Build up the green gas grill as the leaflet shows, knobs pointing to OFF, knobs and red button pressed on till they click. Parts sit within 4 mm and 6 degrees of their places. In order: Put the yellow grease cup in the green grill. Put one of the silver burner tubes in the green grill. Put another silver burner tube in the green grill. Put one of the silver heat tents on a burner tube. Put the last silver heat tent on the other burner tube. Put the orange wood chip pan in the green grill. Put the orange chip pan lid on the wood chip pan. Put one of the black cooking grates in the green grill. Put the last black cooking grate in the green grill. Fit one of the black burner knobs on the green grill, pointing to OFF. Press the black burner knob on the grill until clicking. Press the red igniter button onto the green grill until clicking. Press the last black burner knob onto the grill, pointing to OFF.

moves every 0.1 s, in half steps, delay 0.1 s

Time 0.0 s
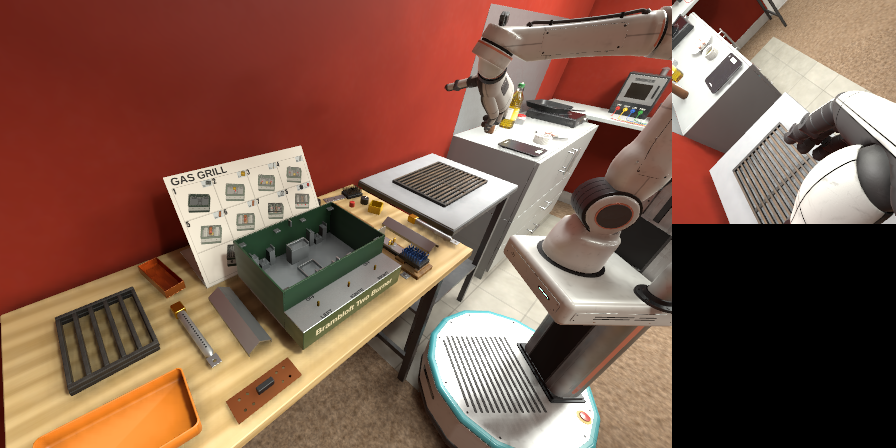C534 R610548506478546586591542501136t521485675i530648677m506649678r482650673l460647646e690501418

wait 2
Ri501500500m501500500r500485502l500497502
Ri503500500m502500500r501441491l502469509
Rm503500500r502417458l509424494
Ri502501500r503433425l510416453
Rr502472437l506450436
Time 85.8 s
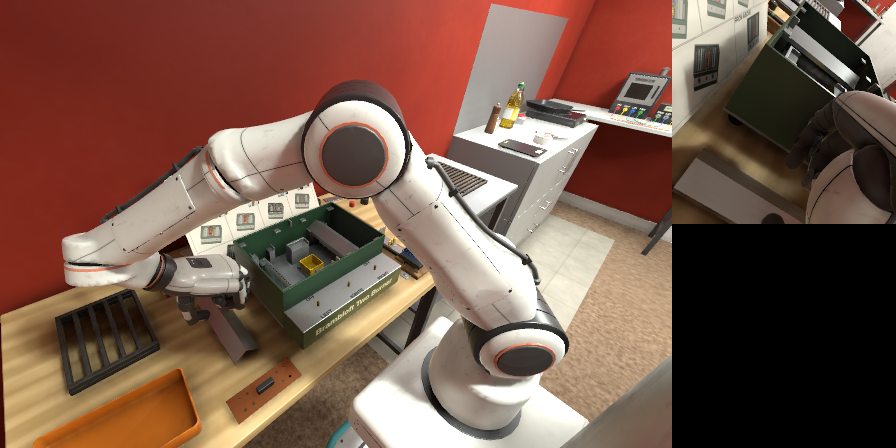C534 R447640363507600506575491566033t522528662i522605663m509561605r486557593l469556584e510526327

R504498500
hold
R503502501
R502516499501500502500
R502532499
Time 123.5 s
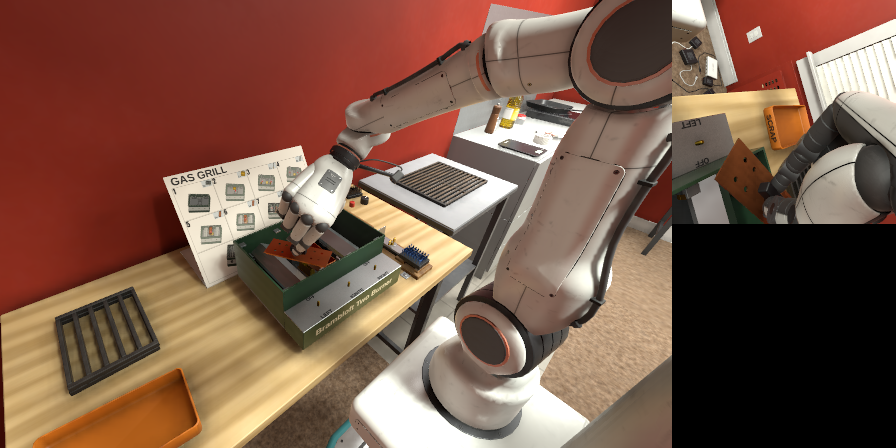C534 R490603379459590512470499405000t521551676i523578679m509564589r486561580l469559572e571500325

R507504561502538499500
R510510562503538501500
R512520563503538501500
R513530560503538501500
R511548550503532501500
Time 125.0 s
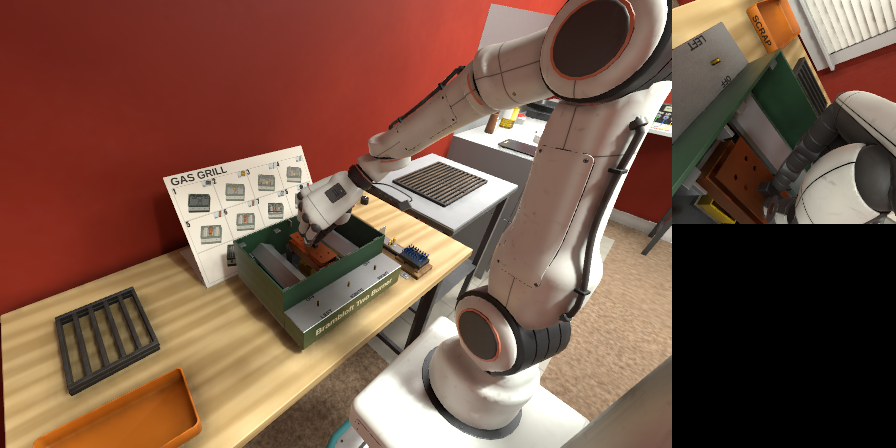C534 R495619404471590533427501432000t522551676i523579679m509564589r485561579l469559572e569501332

R501510502505502493500i501491497
R502508499t501510497i502489496
R502508499t501509497i501491497m500501499r500500499l500500499
Rt501508498i501492498
R498500496m500499500l501500500
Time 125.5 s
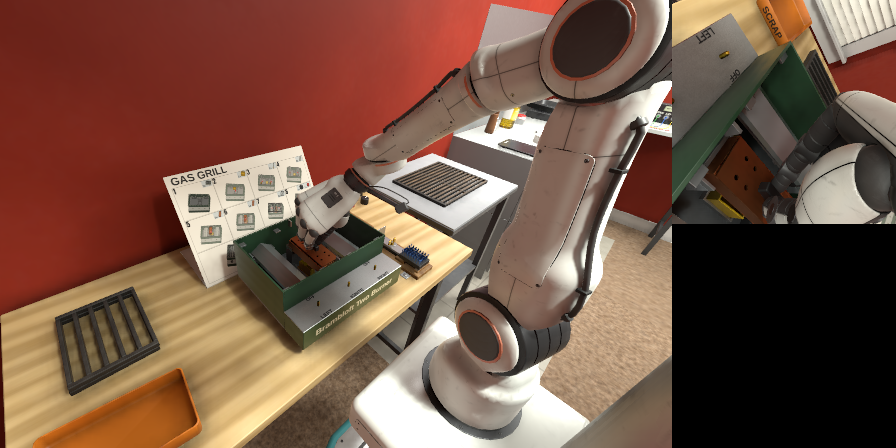C534 R495622405476590535426506433000t521550676i523579679m509564590r486561580l469559572e568501331

R497500495m500499501r499500500
R496500495
R496500497498500501500
R499500498497500504500
R500500500496500506500
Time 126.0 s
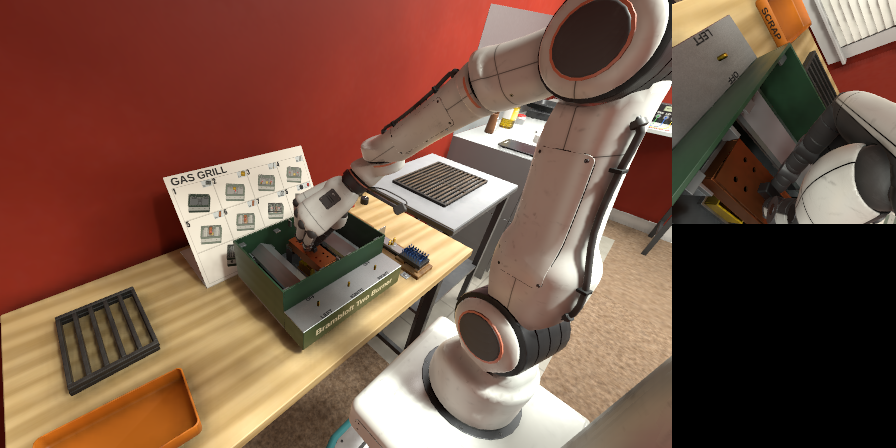C534 R494622404475590535426506433000t521550677i523579679m509563590r485561580l469559573e568501332

R503500501495500507500
R504500503494500505500
R506502504
hold
R502502499
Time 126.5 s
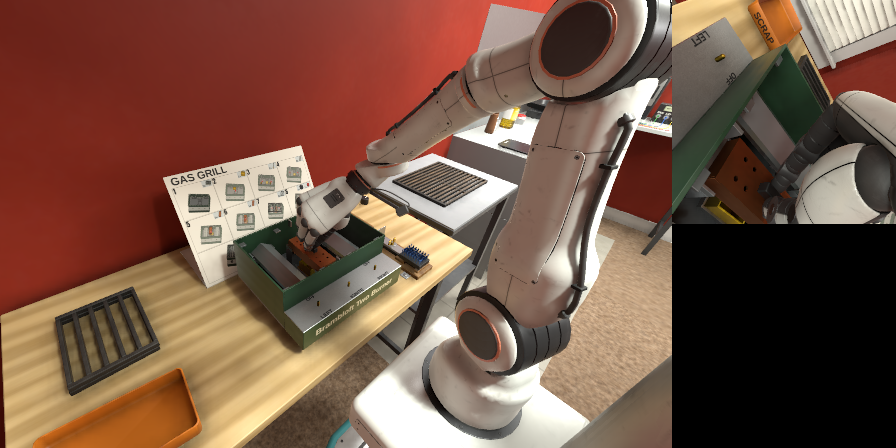C534 R495623404471591531426500433000t521550677i523579679m509563590r485561580l469559573e567501334

hold
R502500499
Rt502510497i502491497
Rt502512496i502489496m500500499
Rt501510497i501491497
Rt501508498i501493498
Rt500502500i500498500m500500501l500500499
Rt500499500i500501500l500500501
Rt500499500i500501500l500500501
Rt500498500i500502500l501500500
Rt500498500i500503500
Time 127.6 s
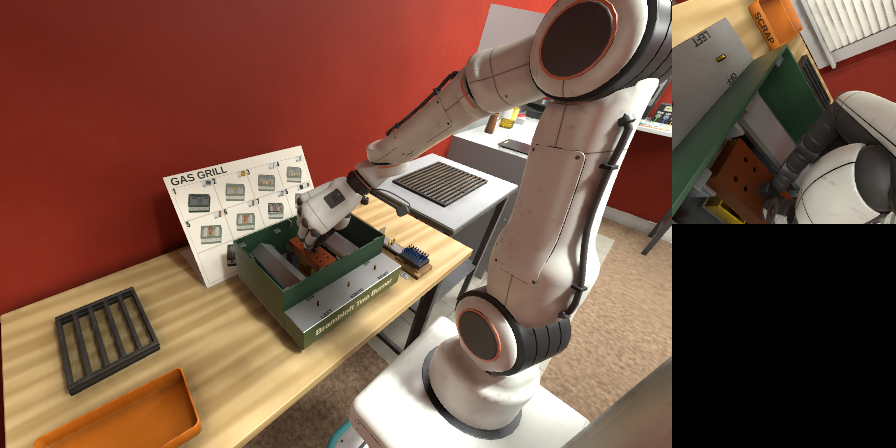C534 R495623404471591531426500433002t521549677i523580679m509564591r485561580l468559573e567501334

Rt500494499i499509499m500499502r500499502l501499502
Rt501496500i499510499m500500503l501498505
Rt501499500i499509499m500497507r501497508l500499505
Rt500502500i499502500m500496507r500499506l502497505
Ri500498500m500498506r500499504l502498505
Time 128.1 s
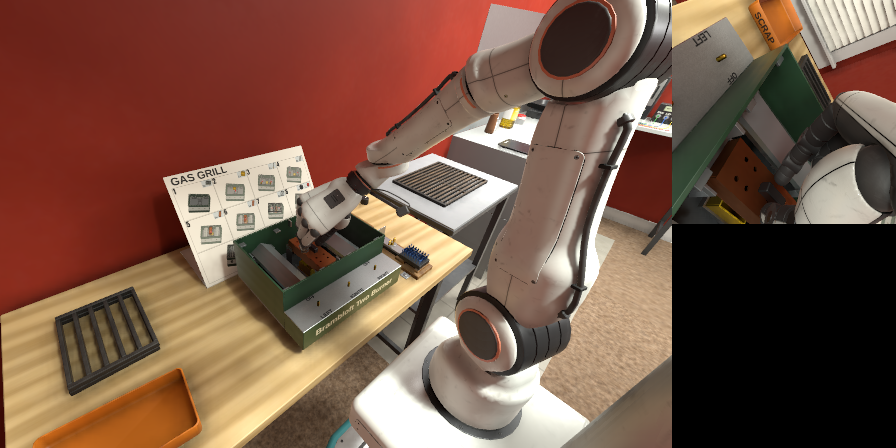C534 R495623404471591531426500433011t521544677i522589678m509562595r486559584l469558577e567501334

Rr500500503l501499505
Rm500500503r500500503l500500503
Rm499500503r500500503l500500503
Rm499501503r500500503
hold
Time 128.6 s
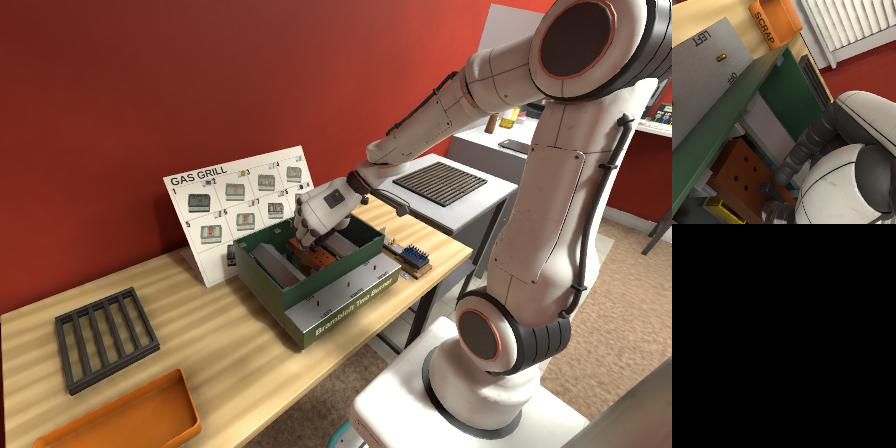C534 R495623404471591531426500433007t521546676i522588678m509560602r486558591l469555584e567501334

Rm500501502r500499502
R500494500t500496500i499504500m500501502
R497472499t500490500i499509500
R491446495498500501500t500485500i499514500m500501501
R472426487497500499500t500483500i499517500
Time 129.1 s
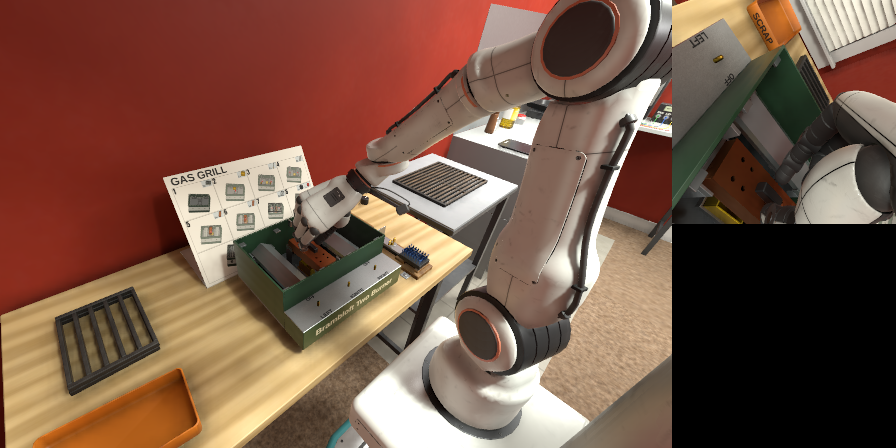C534 R494621404471591531426500433014t521541676i522592678m509561605r486557594l469555585e568501333

R449422478496500495500t500483500i500517500
R426442467492500493500t500483500i500517500
R409466459490498494500t500484500i500516500
R402488454491498495500
R403502451491500495500
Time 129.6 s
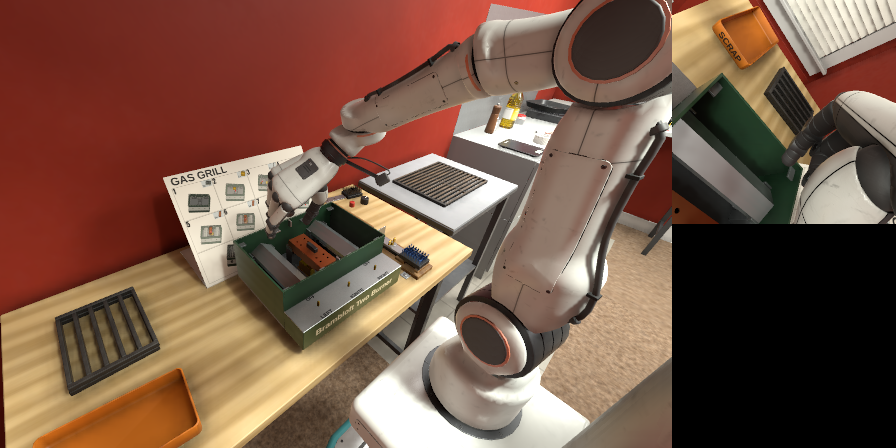C534 R479605397476593526426500433055t521514677i521620678m509562606r486557594l469555585e568500329

R404514448491500495500
R405520450492498497500t500499500
R406522452492498497500
R404522453491500495500
R404522453491500495500
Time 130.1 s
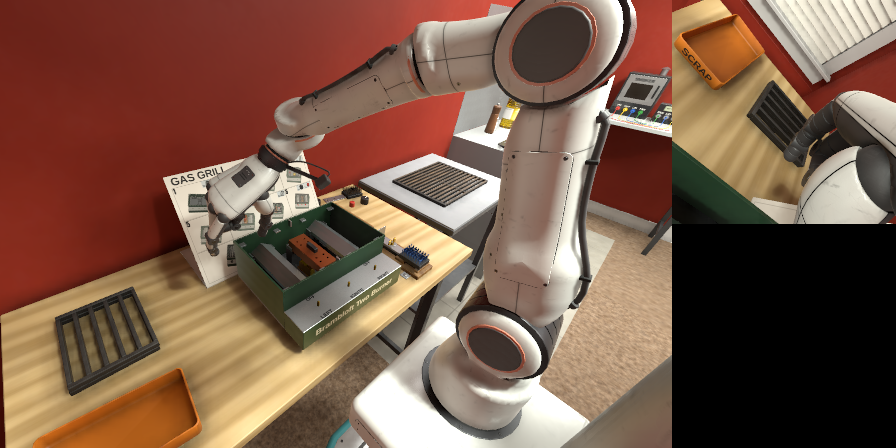C534 R452608383483597519426501432063t521508677i521624678m509562606r486557594l469555585e556503336

R404522453492498497500
R404522453490498498500
R405522455489500496500
R404522457491500495500
R402520458492500497500
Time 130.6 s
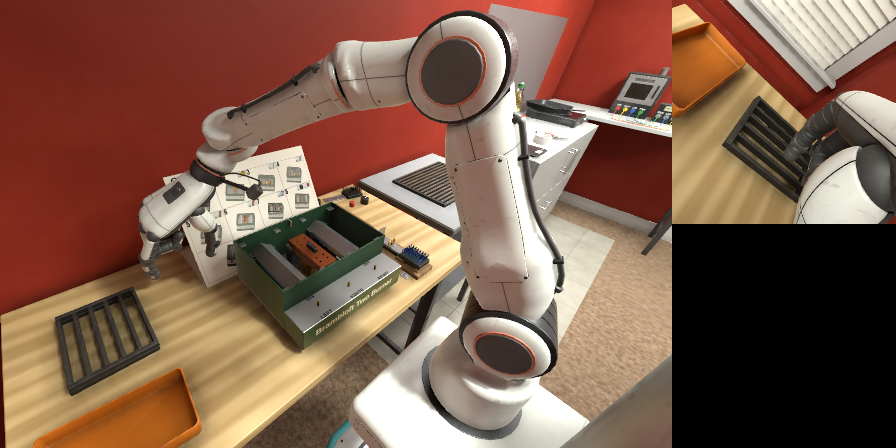C534 R425614370490599511427500432063t521508677i521624678m509562606r486557594l469555585e536511343

R402522458490500498500
R406528456490500498500
R408536456492500497500
R415542457492498497500
R429550463493500499500
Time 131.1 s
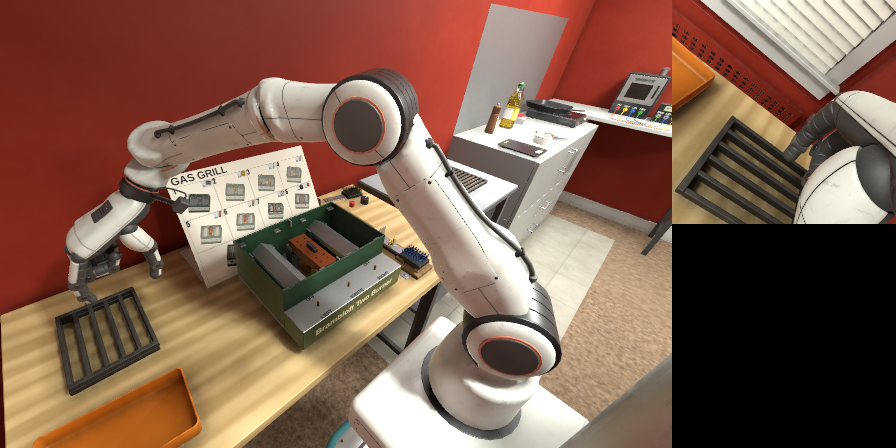C534 R399622358497600503427500432063t521508677i521624678m509562606r486557594l469555585e513527346

R449552471496500500500
R472542483
R490530494499500503500
R499514503
hold
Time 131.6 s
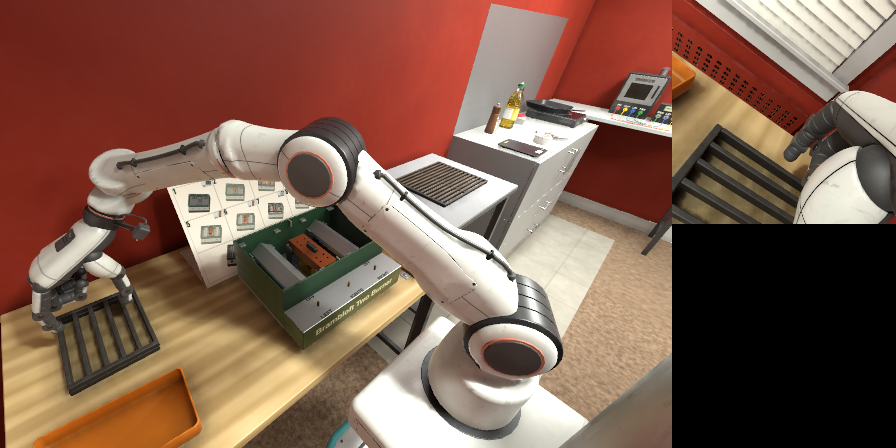C534 R386633351499600500427499431063t521508677i521625678m509562606r486557594l469555585e502541346

hold
hold
hold
hold
R504496500
hold
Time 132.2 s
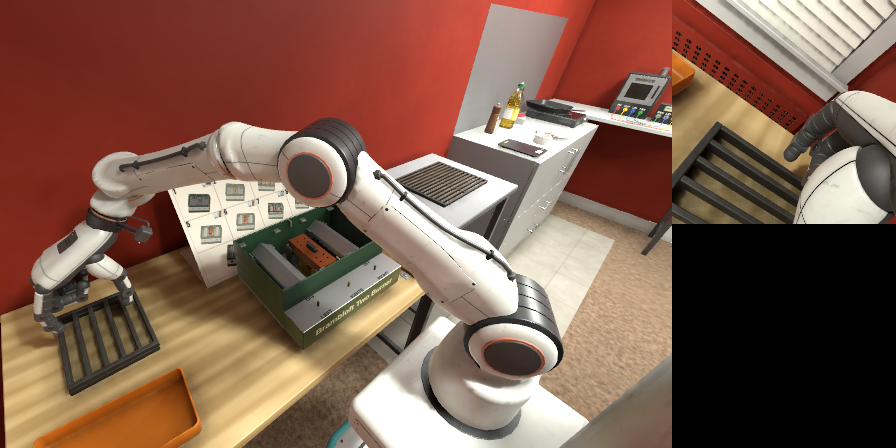C534 R386634351499600499427499432063t521508677i521625678m509562606r486557594l469555585e502541346

hold
hold
R504516500499502498500
R504532500
R505540502
R504532500
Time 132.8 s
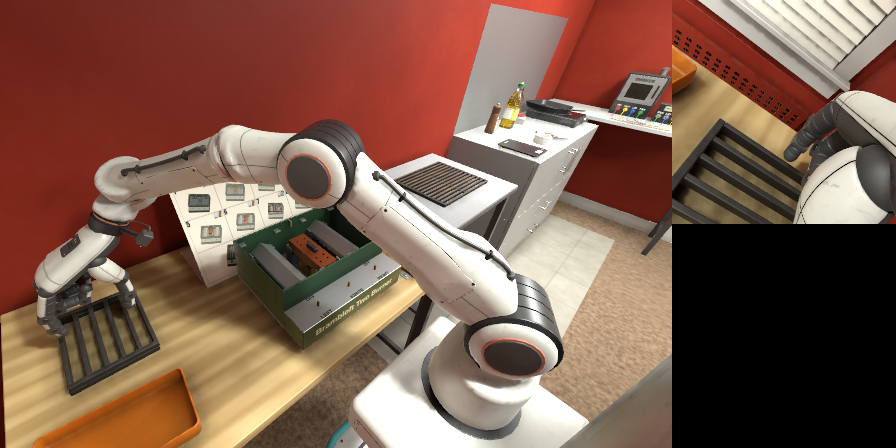C534 R386638351500600499426499432063t521508677i521625678m509562606r486557594l469555585e501542346

R504526500
R504524498
R503524501
R503520501t500503500i500497500
R503512501t500501500i500492500
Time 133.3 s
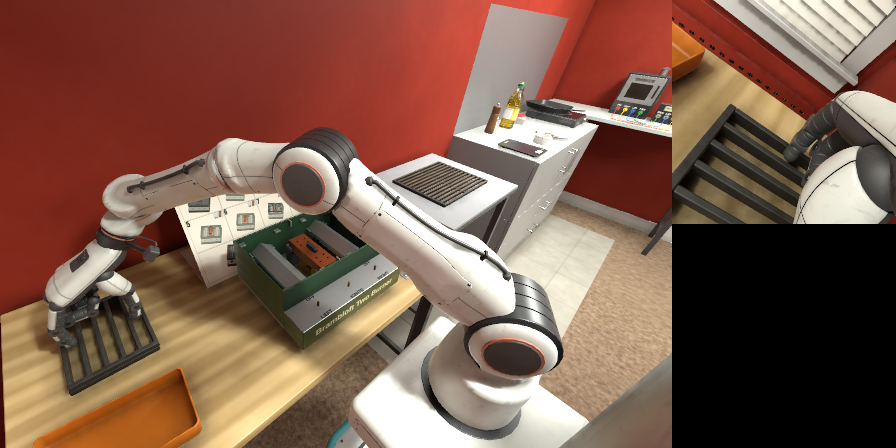C534 R387646351500600499427499432063t521509677i521625678m509562606r486557594l469555585e499545347

R502508499t500506500i500494500m500500499
R502506499t501521500i501483500m500500496r500500497l501501497
R504508500t502535497i502471498m500499495r500500496l501501496
Rt502539496i503466497m500500495r500500496
R502506499t502539495i503464496m500500495r500500496l501501496
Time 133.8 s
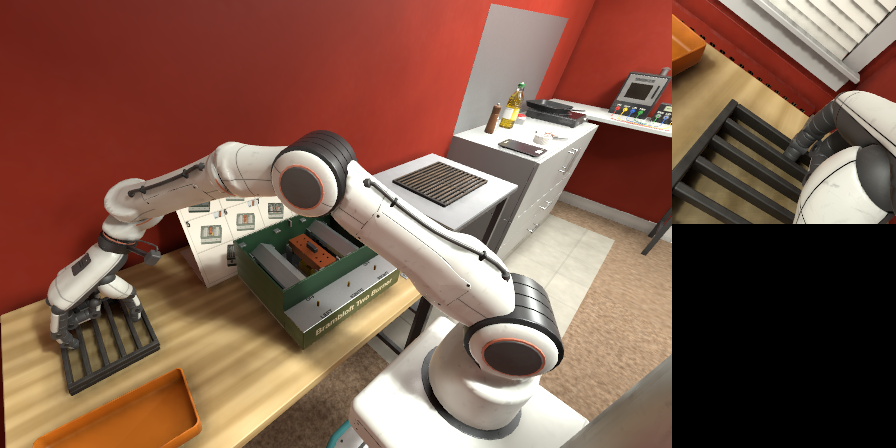C534 R387648351499600499426499432060t521511677i521622678m509562602r486557591l470556582e499546347

Ri503463495m500500496r500500496
Rt502538495m500500496r500501496l501501497
Rm500500496r500501496l500501497
Rm500500496r500501496l500501497
R504504500m500500496r500501496l500501497
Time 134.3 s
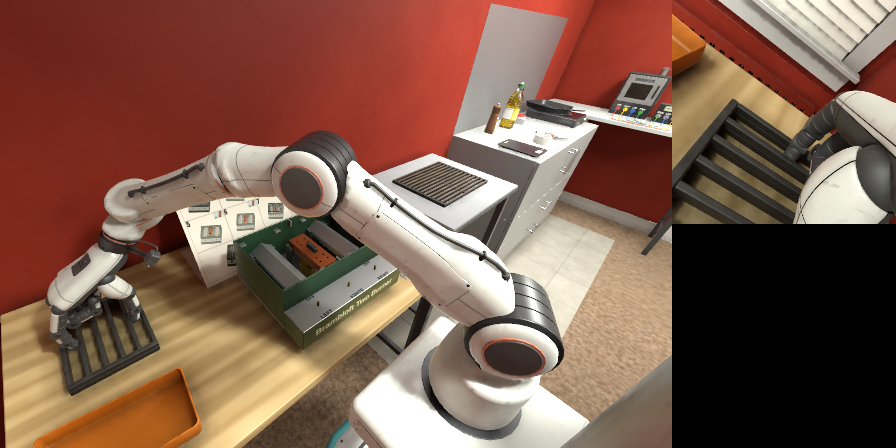C534 R386648351499600499426499432059t521511677i521622678m509562595r486558585l470558577e499546347

R507496497
R510486493m500501497r499501497l500501498
R515468490
R521446488m500502499r499502499
R529424491
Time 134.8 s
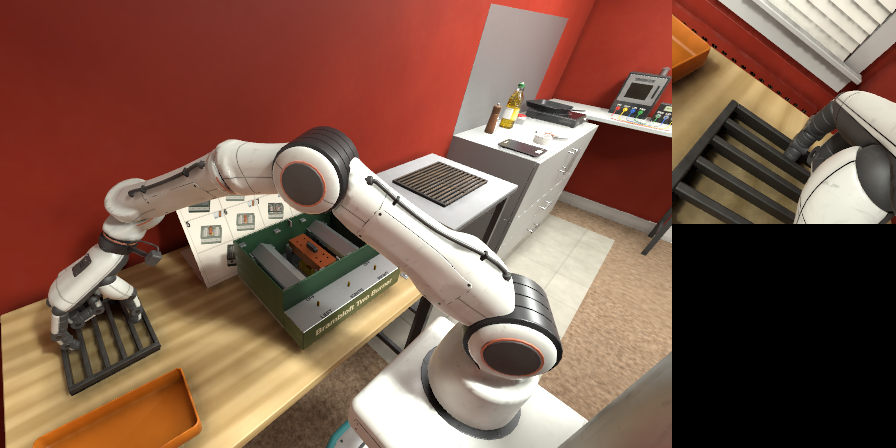C534 R388647350500600499427499432059t521511677i521622678m509563589r486559580l469559573e500543346

R541414494
R559410503
R573414514
R583424525
R587432534
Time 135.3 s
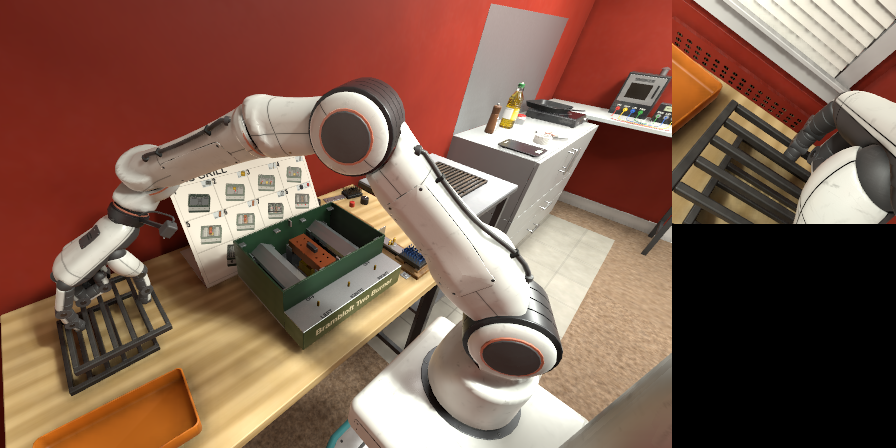C534 R401627350498600499426498432060t521511677i521622678m509564589r485560580l469560573e514526343

R592442540
R596450543
R596458547
R593460551
R592462553
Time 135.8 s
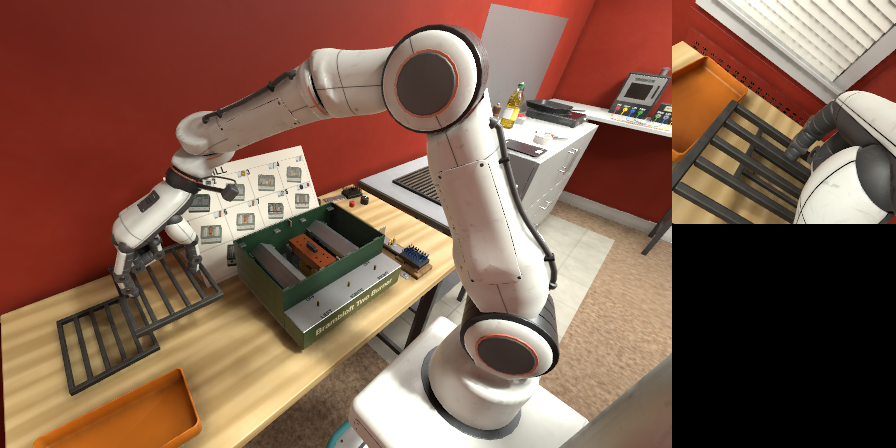C534 R426614360498600499426498432060t521511677i521622678m509564589r485560580l469560573e534512343

R592462553
R594462557
R592462558
R595466559
R595472559500498496500
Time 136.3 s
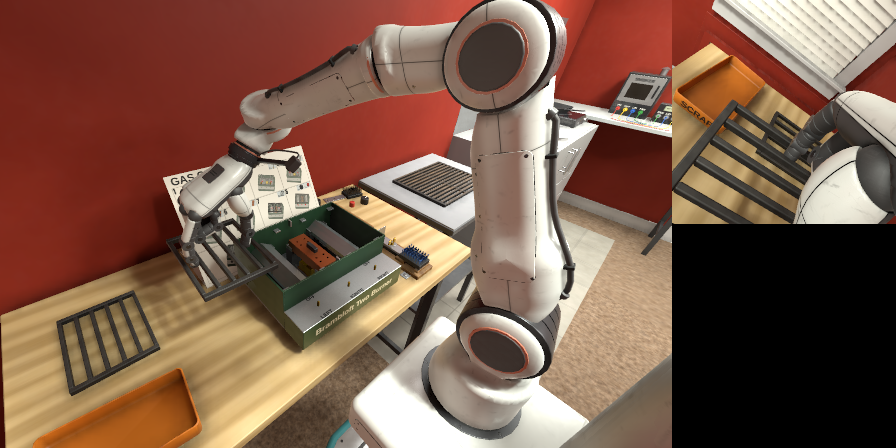C534 R451605375498600499426498432060t521511677i521622678m509564589r485560580l469560573e549505341

R597484558
R592496553
R581518543501498497500
R562538532
R535544518
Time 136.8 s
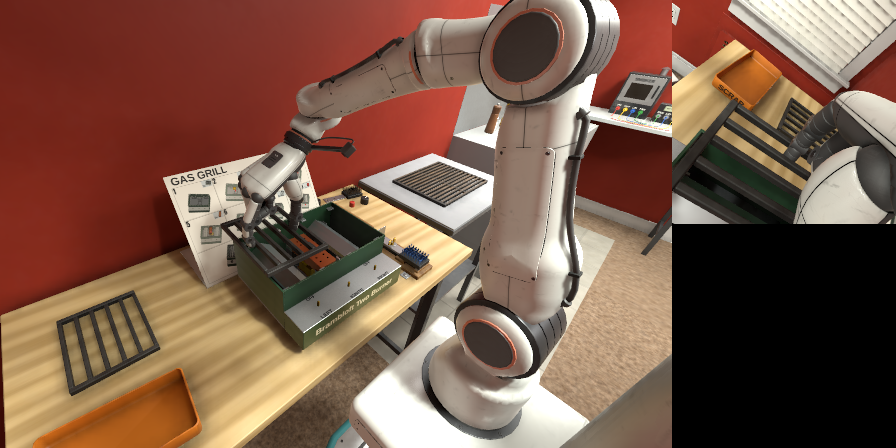C534 R475604389498600499427498432060t521511677i521622678m509564589r485560580l469560573e557503341

R514534506
R504516500
hold
hold
R503492501500500500500
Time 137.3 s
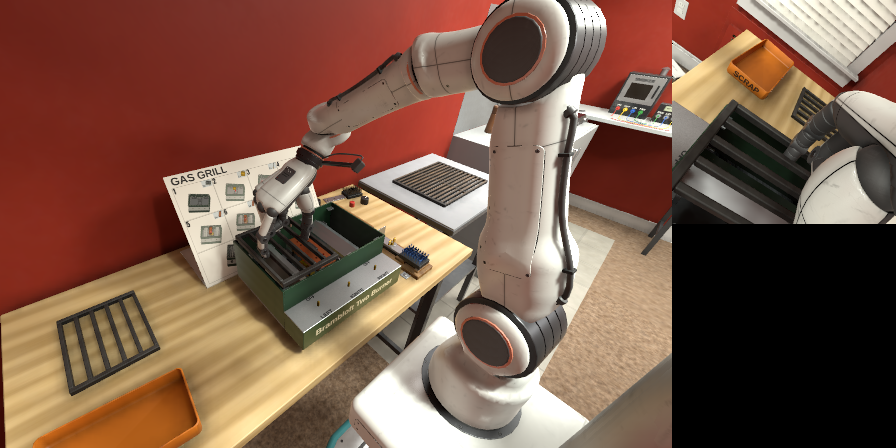C534 R480613391499600499427499431060t521511677i521622678m509564589r485560580l469560573e556504344

hold
hold
R501496502499500498500
R499496507497500499500
R501498506
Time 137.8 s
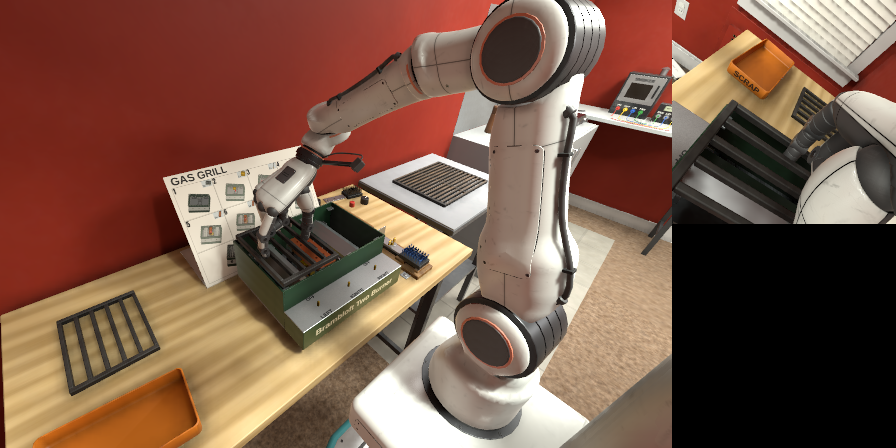C534 R480613391500600498427499431060t521511677i521622678m509564589r485560580l469560573e556504344

R501498502
R501500497
R502502499
R502504499
R504506498
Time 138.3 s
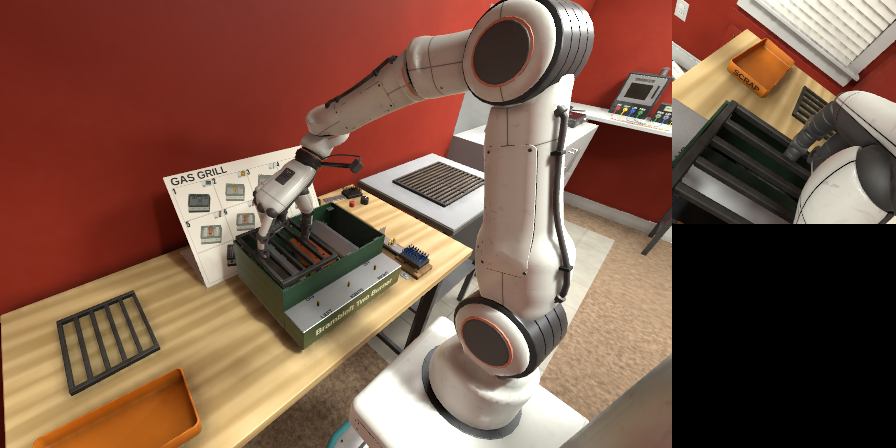C534 R480615392500600497427498431060t521511677i521622678m509564589r485560580l469560573e555505346

R504506498
R502504499
R502500499
R502498499
R502498499
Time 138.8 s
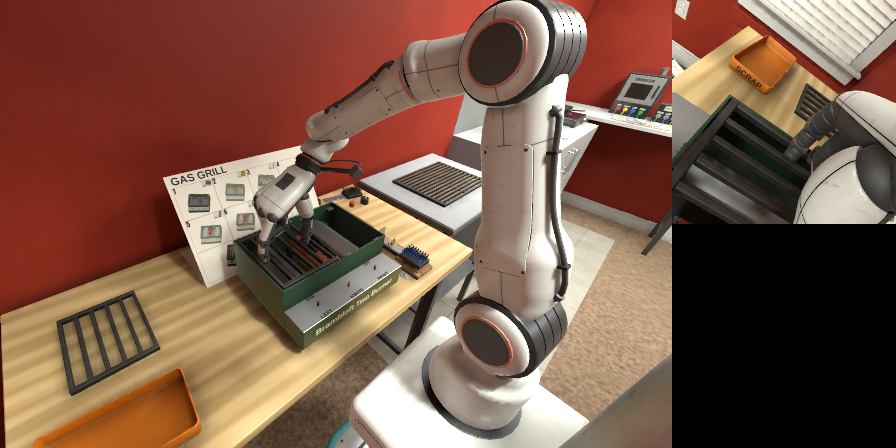C534 R480618392500600497427498431060t521511677i521622678m509564589r485560580l469560573e554506347

R502500499
hold
R502494499
hold
hold
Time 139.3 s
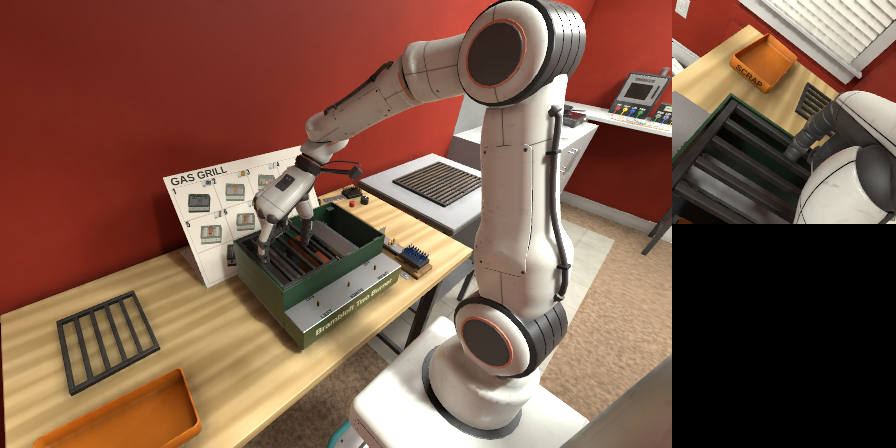C534 R479618392500600498427499431060t521511677i521622678m509564589r485560580l469560573e554506347

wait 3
Rt502536495i504465496r500501499
R504498498t501517499i502483499
Rt500499500i499500500r500499500
Ri499501500r500499500
R502498499t500498500i499501500
Ri500501500
Ri500501500
R502496499t500498500i500501500
R502492499
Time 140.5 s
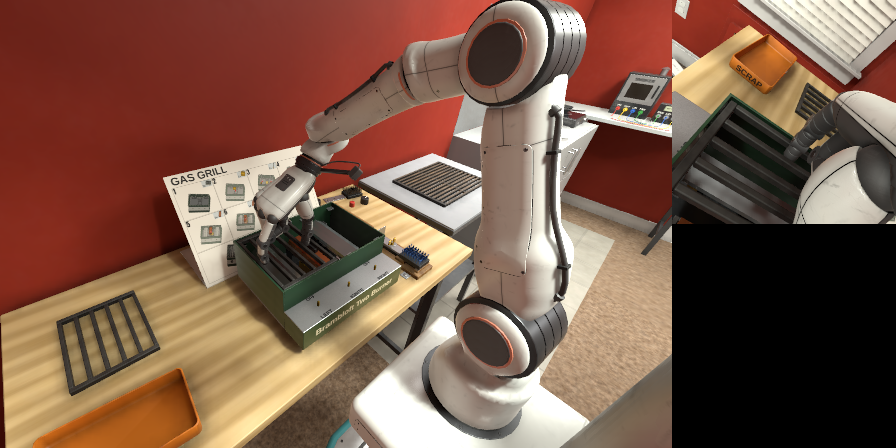C534 R480618392500600498427498431064t521509677i521625678m509564589r486560580l469560573e554506347

R502488499t500496500i500501500
R503484501
R503484501t500494500i500503500m500499506r500499505l501497503
R502484499m500499508l500498504
R502490499t501495499i501501500m500500508r501496506l500498508
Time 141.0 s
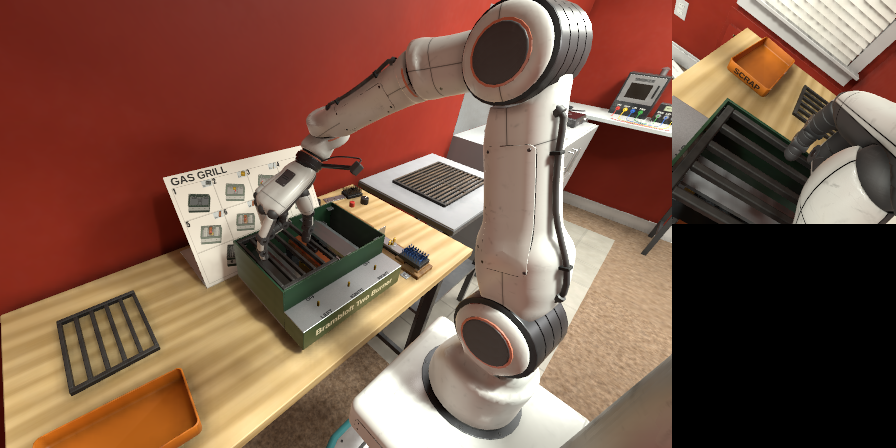C534 R480615392500600498427498432068t521506677i521627678m509563593r486559583l469558575e555505346

Rm500500508r500499508l501499506
Rm500499507l500500504
Rt500498500m500499505r499501505l501500502
R504498498t500500501i500499500m500499503r500500503l501499503
R499482498t500505500i500497500
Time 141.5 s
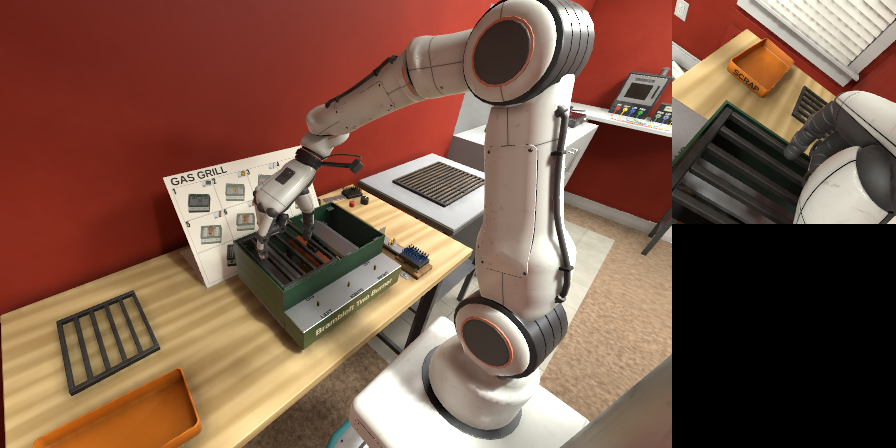C534 R480614392500600498427498431069t521504676i521627678m509562604r486557592l469556582e555505346

R493458495t500514500i500488500m500500498r500500498l500500499
R469448486t501525500i501478500m500499495r500500496l501500496
R436454473t500498500i500503500m500500501r500500501l500500501
R413472462
R406494456
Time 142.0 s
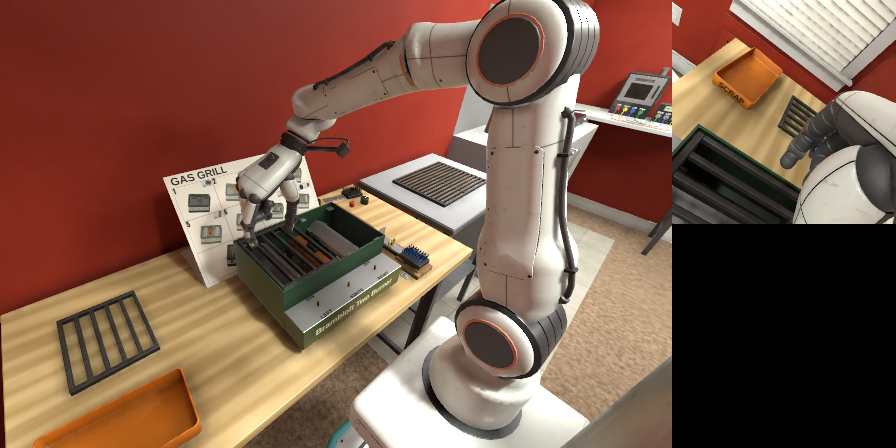C534 R469604388500600498427499431052t522516677i522618679m509561604r486557593l470555583e555504343

R404512453
R405524450501500502500
R408528451
R407530454
R408530456
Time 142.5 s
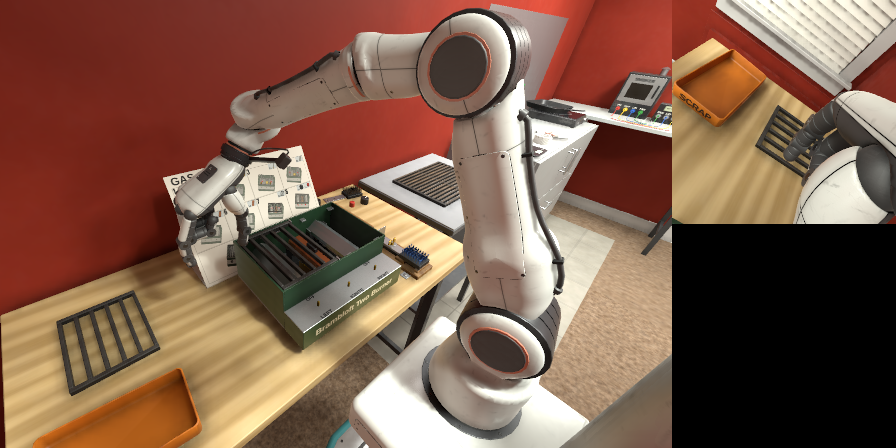C534 R443609375502600498428500431063t521509677i521625678m509562606r486557594l469556585e542509346

R408530456
R407530458
R405530459
R408532460
R408534460
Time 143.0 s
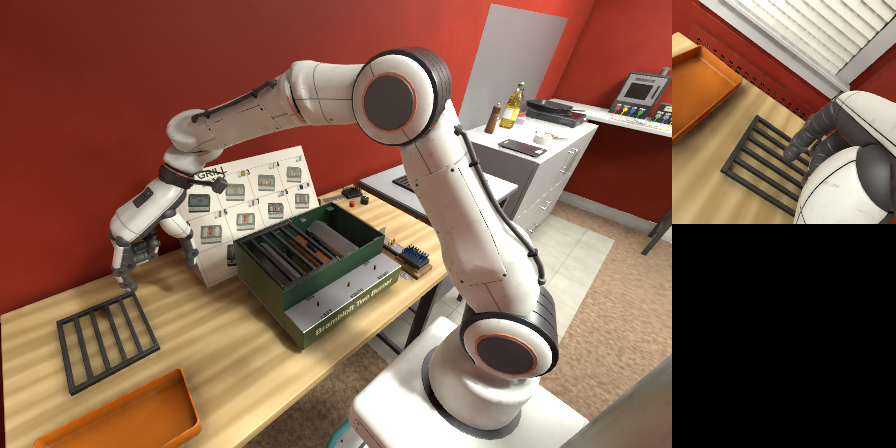C534 R416618364502600498428500431063t521509677i521625678m509562606r486557594l469556585e524519347

R408538460503502505500
R410544457
R423548459
R435552467500500504500
R457550479
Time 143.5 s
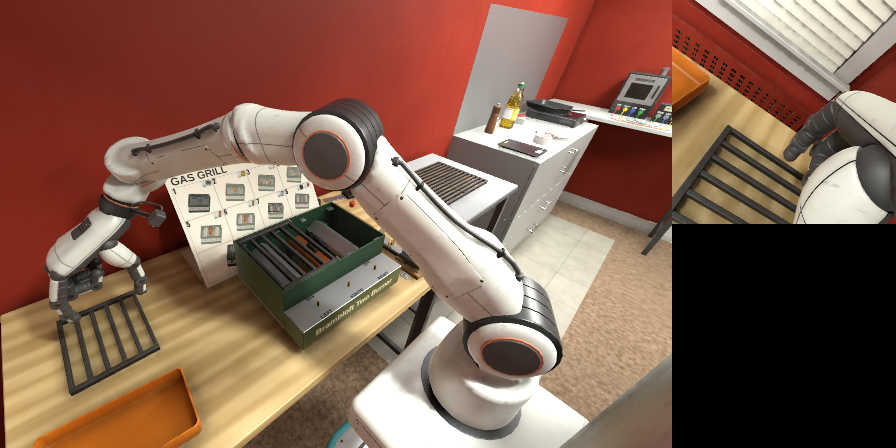C534 R392630353501600499427500431063t521508677i521625678m509562606r486557594l469556585e507534346

R479542488
R495526498
hold
hold
hold
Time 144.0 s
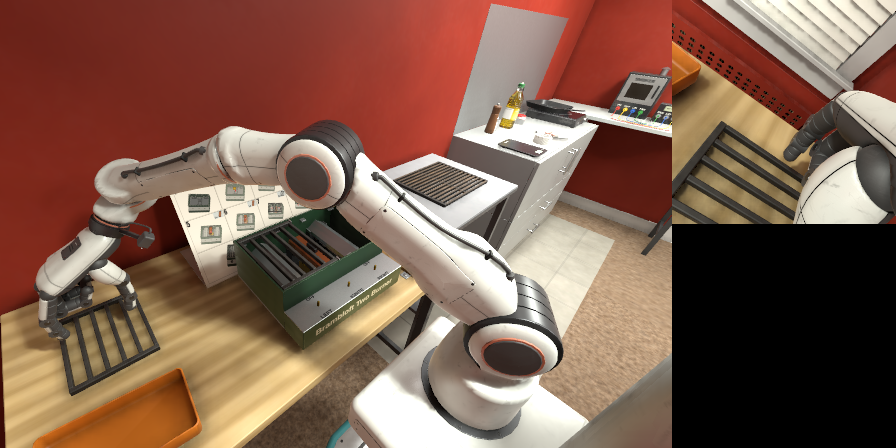C534 R387638351500600499427499431063t521508677i521625678m509562606r486557594l469556585e501542346

R503502501
R502516499
R500530500500502500500
R500534500
R502530499
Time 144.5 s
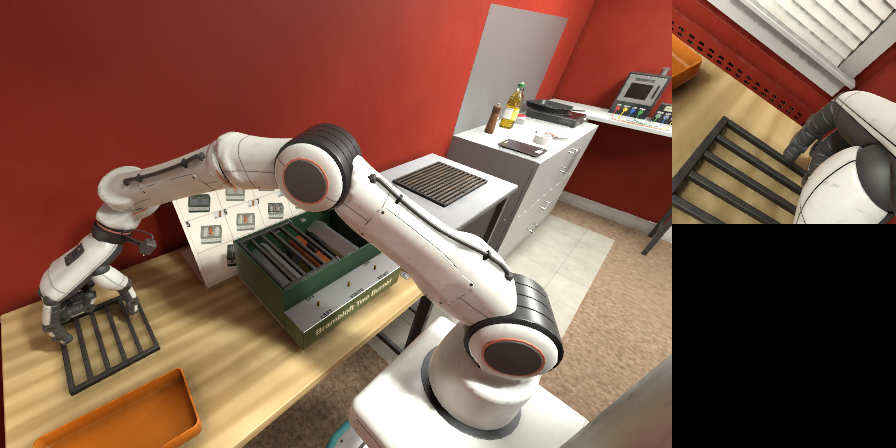C534 R387642351500600499427499432063t521508677i521625678m509562606r486557594l469556585e500543346

R502526499501500502500
R502524499
R503522501
R503520501t500503500i500497500
R503512501t500501500i500492500
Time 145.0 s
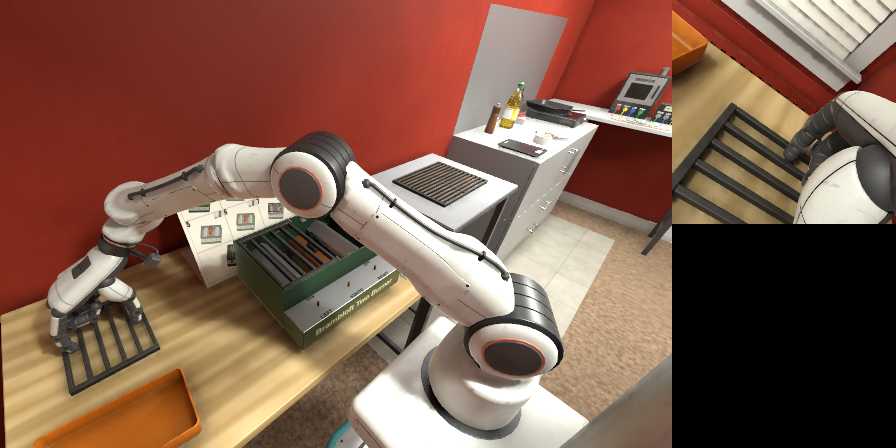C534 R386650351499600499427499432063t521509677i521625678m509562606r486557594l469556585e499546347

Rt500504500i500497500
R504510498t500518500i501486500m500500497r500500497l501500498
Rt501532498i502473498m500499495r500500496l501501496
Rt502539496i503465497r500500496
Ri503466496m500500495r500500496l501501496
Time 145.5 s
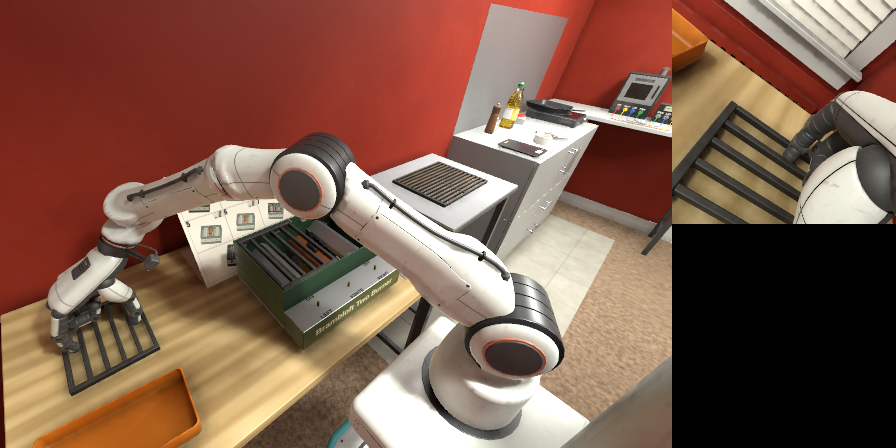C534 R386650351500600500426500432060t522510677i521622678m509561602r486557591l470556581e498547347

R504512500t502540495i503464496m500500495r500500496l501501497
Rt502539495m500500496r500500496l501501497
Rm500500496r500501496l500501497
R504512498m500500496r500501496l500500497
R504510498m500500496r499501496l500501497
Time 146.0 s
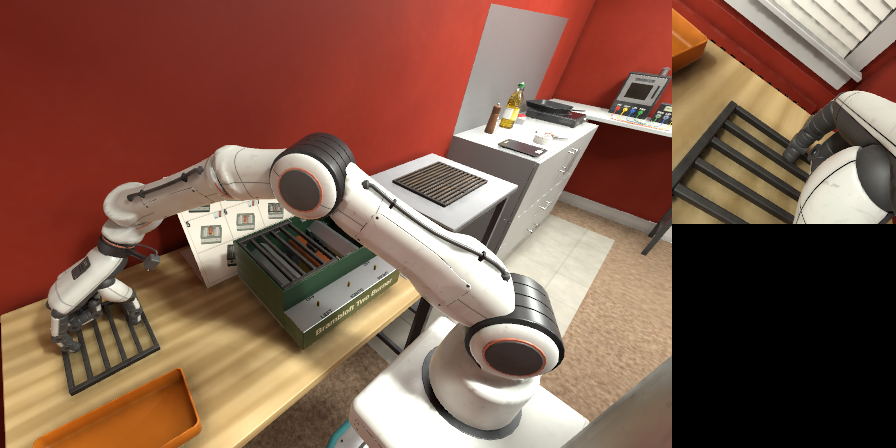C534 R386650351499600500426500432059t522511677i522621678m509561595r486558585l470558576e498547347

R505502497m500501497r499501497l500501497
R508490494
R511472490i503464495m500502498r500502498
R514450487
R514422487
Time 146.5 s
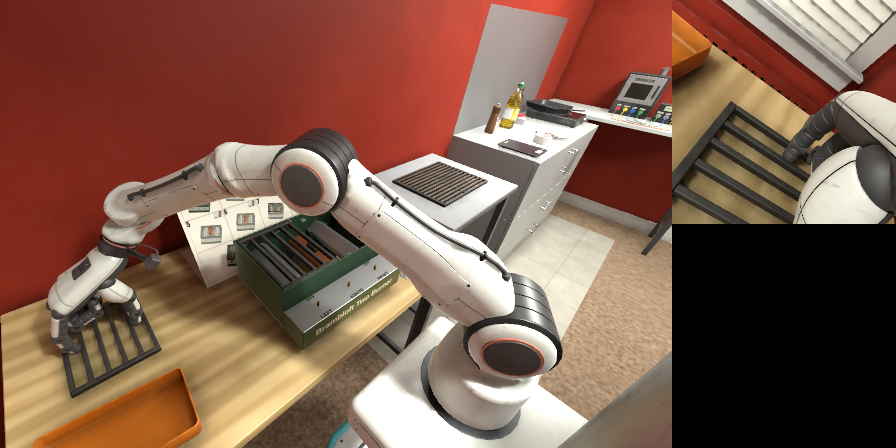C534 R388648349500600500427500432060t521511677i522622678m509563590r486559580l469559573e499545346

R520406486m500501499r499502499
R531398490
R540396496
R556402511
R569416524
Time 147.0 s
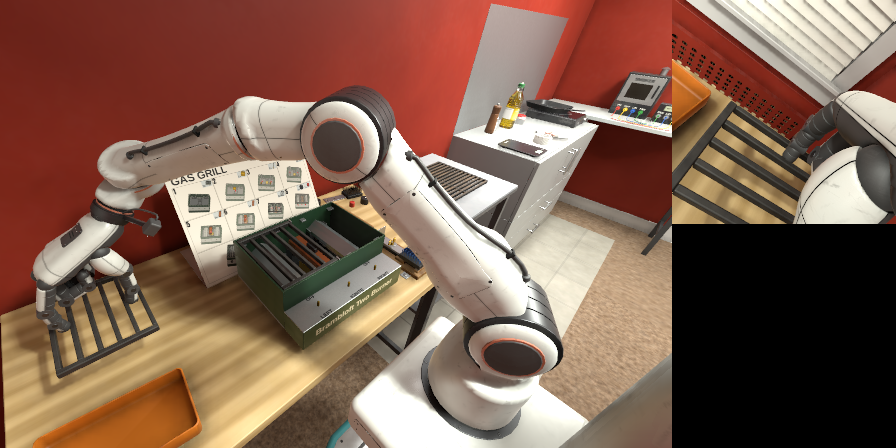C534 R395624347498600500426499432060t521511677i522622678m509564589r485561580l469559573e509530343

R581432539
R587448547
R591462552
R595472554
R594482557
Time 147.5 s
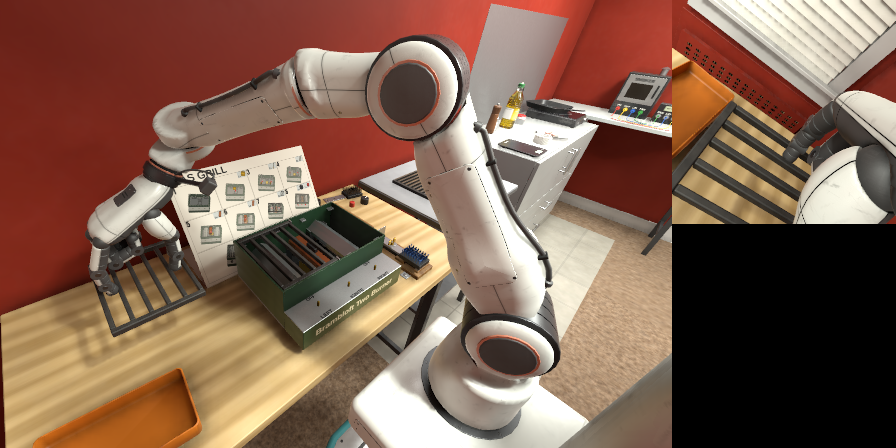C534 R418610358498600500427498432060t521511677i522622678m509564589r485561580l469559573e527515343

R593486560
R594488561
R593488564
R592488562
R593488564
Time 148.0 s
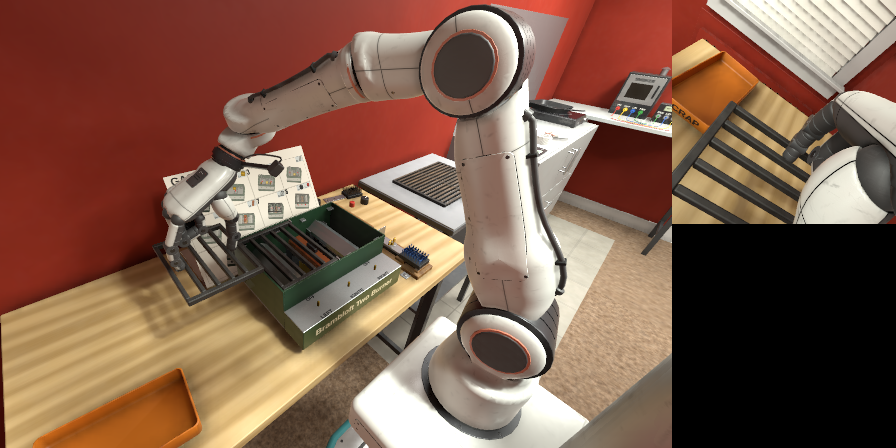C534 R443608374498600499426498432060t521511677i522622678m509564589r485561580l469559573e542508344

R590488563
R590488563
R592488562
R593488564
R591488565t503539495
